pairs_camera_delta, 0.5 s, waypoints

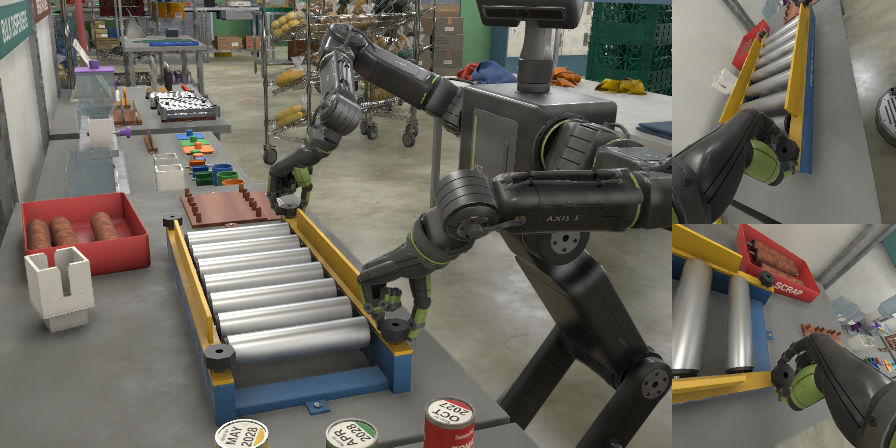R -95 -31 1447, 1 95 33, -96 -8 25, 16, tips 6 25 123, 21 68 126, 6 44 65, -10 41 57, -22 41 53. L 80 137 945, 0 95 32, 75 21 -63, 17, tips 17 -25 124, 15 -70 125, 7 -44 65, -10 -40 58, -21 -40 53. Base. Camera 1457, 0 -95 -32

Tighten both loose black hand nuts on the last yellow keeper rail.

R: position x=+1 y=+0 z=+1 rotation rx=+0.0 ry=-7.8 rz=-2.5 grip=-13 thumb thumb_x=+19 thumb_y=+33 thumb_z=-12 index index_x=-1 index_y=-32 index_z=-14 middle middle_x=+0 middle_y=+1 middle_z=-2 ring ring_x=+0 ring_y=+1 ring_z=-1 little little_x=+0 little_y=+1 little_z=-2 | L: position x=+0 y=-2 z=+1 rotation rx=-0.3 ry=-7.8 rz=-2.4 grip=-14 thumb thumb_x=+2 thumb_y=-31 thumb_z=-12 index index_x=+5 index_y=+33 index_z=-13 middle middle_x=+0 middle_y=-1 middle_z=-2 ring ring_x=-1 ring_y=-2 ring_z=-2 little little_x=+0 little_y=-2 little_z=-2 | base forward=+0 left=+0 turn_left=-0.1
